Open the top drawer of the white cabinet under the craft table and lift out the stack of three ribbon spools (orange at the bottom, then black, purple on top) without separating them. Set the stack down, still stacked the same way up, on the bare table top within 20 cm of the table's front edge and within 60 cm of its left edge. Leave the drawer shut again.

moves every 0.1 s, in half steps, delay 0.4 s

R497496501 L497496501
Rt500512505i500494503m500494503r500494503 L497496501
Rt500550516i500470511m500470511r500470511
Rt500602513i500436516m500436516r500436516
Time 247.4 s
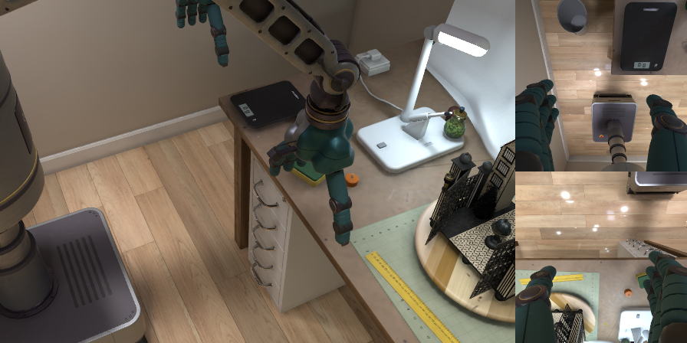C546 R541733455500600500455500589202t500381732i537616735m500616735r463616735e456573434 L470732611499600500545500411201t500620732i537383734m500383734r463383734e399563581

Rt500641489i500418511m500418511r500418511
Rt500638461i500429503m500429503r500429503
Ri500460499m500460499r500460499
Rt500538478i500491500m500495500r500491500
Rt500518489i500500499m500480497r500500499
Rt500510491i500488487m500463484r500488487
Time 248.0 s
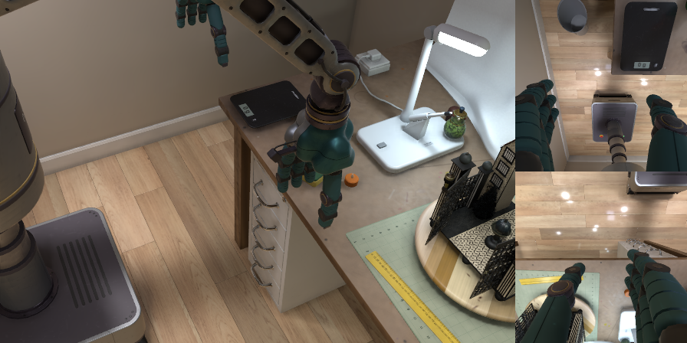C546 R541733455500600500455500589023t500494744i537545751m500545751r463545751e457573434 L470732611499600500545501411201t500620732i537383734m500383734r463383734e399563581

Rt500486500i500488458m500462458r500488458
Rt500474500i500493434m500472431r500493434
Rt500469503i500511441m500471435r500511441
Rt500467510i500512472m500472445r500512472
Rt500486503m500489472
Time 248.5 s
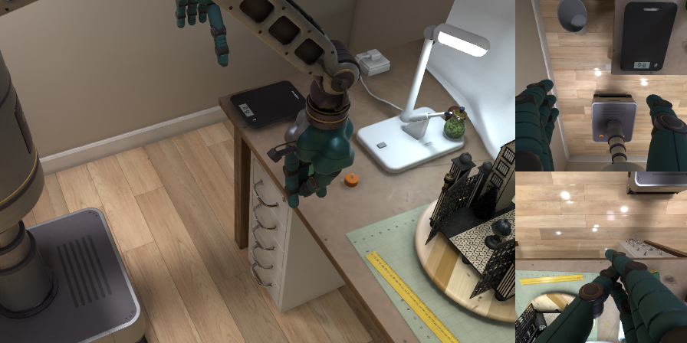C546 R541733455500600500455500589000t500529730i537512742m500545748r463512742e457573434 L470732611499600500545500411201t500620732i537383734m500383734r463383734e399563581

Rt500492501i500504496m500501492r500504496
Rt500497501m500500496 Lt500499500i500501500m500501500r500501500
R494498504501498498500 L496498498500502500500t500494500i500506500m500506500r500506500
R490500509502496494500t500500501m500499499 L496498498500504500500t500488500i500512500m500512500r500512500
R482506516505492489500m500499499 L498496495500510500500t500489500i500512500m500512500r500512500
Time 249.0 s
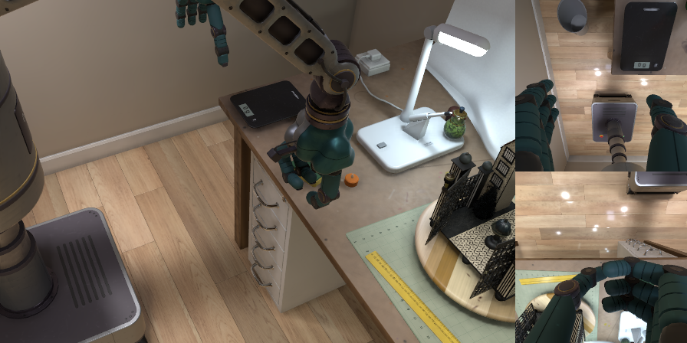C546 R541733455500600500455500589000t500501729i537516678m500521677r463516678e457573434 L470732611499600500545500411201t500620732i537383734m500383734r463383734e399563581

R477512525508488486500t500501501 L497496492500516500500t500491500i500511500m500511500r500511500
R468518534510484480500m500499499 L496498488501520498500t500493500i500511500m500511500r500511500
R463524541514480478500m500499500 L498498484501526498500t500494500i500511500m500511500r500511500
R460524544515478476500t500501500m500499500 L498498480500532500500t500494500i500511500m500511500r500511500
R460526544515478476500m500499500 L499498478500534500500t500493500i500511500m500511500r500511500
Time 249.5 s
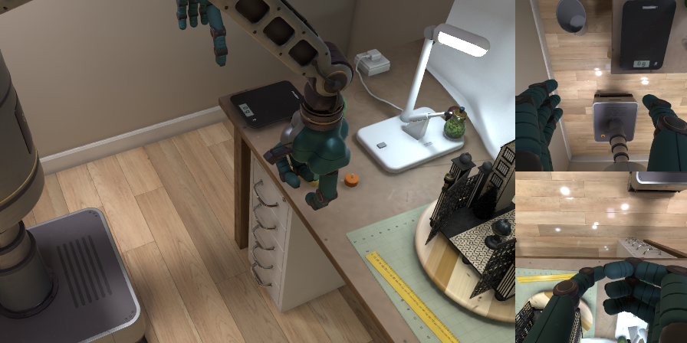C546 R538735458505600503451500587000t500498731i537518674m500520674r463518674e454570432 L470732610499600500540501408182t500608732i537397735m500397735r463397735e399563581

R460526544515478476500 L499498478498536499500t500492500i500511500m500511500r500511500
R462526545516478477500 L499498478498536499500t500491499i500511500m500511500r500511500
R462526545517478475500 L497498477500536500500t500491499i500511500m500511500r500511500
R460528544517478475500 L497498475500536500500t500490499i500512500m500512500r500512500
R462534545515478476500 L497498477500536500500t500490500i500510500m500510500r500510500
